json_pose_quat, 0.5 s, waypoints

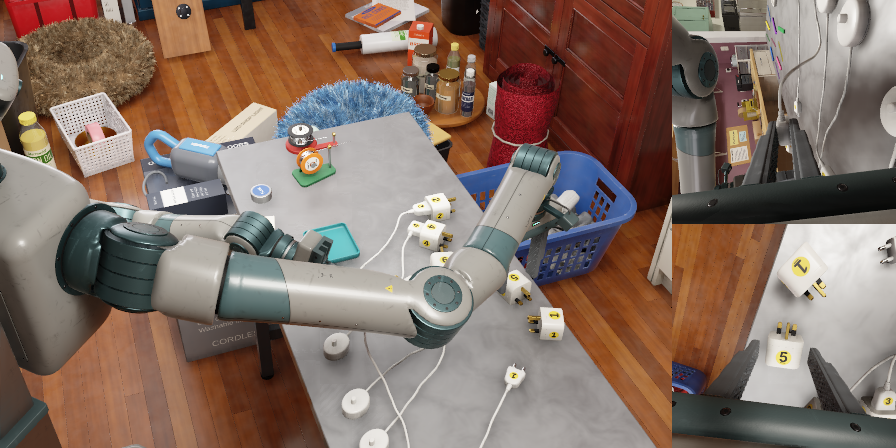R 596 -665 49, 0 0 -100, -85 53 0, 68. L 359 -487 118, 2 -96 -27, -8 27 -96, 16. Camera -546 -887 1151, 67 35 -65, 45 -89 -2
{"right": {"position": [0.596, -0.665, 0.049], "rotation": [0.000, 0.485, -0.875, -0.002], "gripper": 0.068}, "left": {"position": [0.359, -0.487, 0.118], "rotation": [0.019, 0.039, -0.797, 0.603], "gripper": 0.016}}

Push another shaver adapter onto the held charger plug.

{"right": {"position": [0.597, -0.665, 0.025], "rotation": [0.000, 0.485, -0.875, -0.001]}, "left": {"rotation": [0.018, 0.039, -0.796, 0.603], "gripper": 0.000}}
